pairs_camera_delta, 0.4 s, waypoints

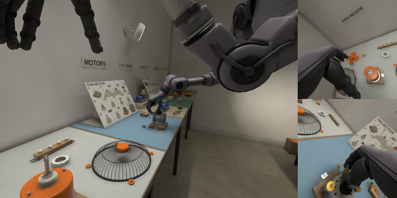R 32 82 887, -5 98 20, -100 -3 -7, 16, tips 14 31 123, 22 61 124, 5 62 125, -12 43 56, -28 40 52. L -142 -88 223, -5 98 20, 100 4 5, 96, tips 15 12 123, 26 -105 124, 5 -106 125, -16 -106 122, -40 -102 103. Base. Camera 360, 5 -98 -20

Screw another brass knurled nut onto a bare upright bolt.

R: position x=+0 y=+0 z=+2 rotation rx=+2.2 ry=-43.3 rz=-8.9 grip=-3 thumb thumb_x=+0 thumb_y=+3 thumb_z=-1 index index_x=+0 index_y=+0 index_z=+0 middle middle_x=+0 middle_y=+0 middle_z=+0 ring ring_x=+0 ring_y=+0 ring_z=+0 little little_x=+0 little_y=+0 little_z=+0 | L: position x=+0 y=-1 z=+0 | base forward=+0 left=+0 turn_left=+0.0
